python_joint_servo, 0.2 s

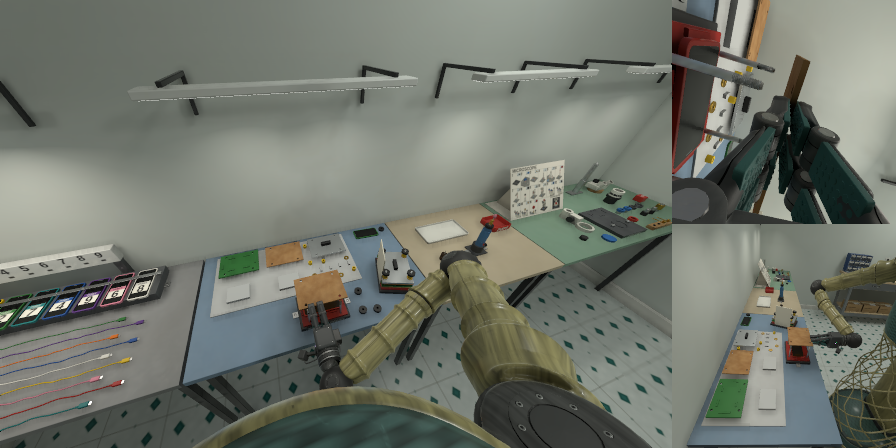R joints 60 39 60 134 -45 109 15, 530 -93 134, 100 -3 -4, 4 0 100, 4. Torso joints 720. Base. Camera 131 -28 829, 73 -25 -64, -32 -95 0
arm.servo_j([1.043, 0.687, 1.039, 2.340, -0.793, 1.903, 0.269])
arm.gripper.move(0.004)
torso.move(0.720)
base.move(0.000, 0.000, 0.000)

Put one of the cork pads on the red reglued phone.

arm.servo_j([1.001, 0.700, 1.057, 2.324, -0.831, 1.883, 0.263])
arm.gripper.move(0.000)
